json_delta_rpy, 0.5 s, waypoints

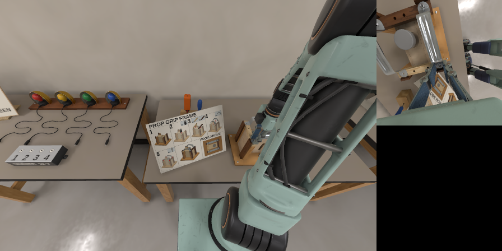R 374 -197 951, 0 0 -100, -100 -1 0, 22. Base. Head 0 50. Camera -3 135 1501, 64 0 -77, 0 -100 0

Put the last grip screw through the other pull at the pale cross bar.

{"arm": {"position": {"x": -0.6, "y": -7.2, "z": 57.4}}}
